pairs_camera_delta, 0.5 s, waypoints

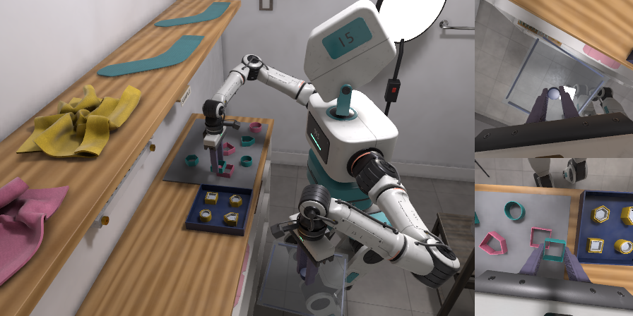R -78 29 1470, 4 79 61, -29 59 -75, 50. L 177 301 949, 4 80 60, -41 -54 74, 29. Base. Camera 985, -3 -80 -60

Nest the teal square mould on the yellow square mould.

R: position x=-20 y=+77 z=-86 rotation rx=-0.4 ry=-4.3 rz=-2.8 grip=-4 | L: position x=+0 y=-1 z=+0 rotation rx=+0.1 ry=+0.0 rz=+0.0 grip=-10
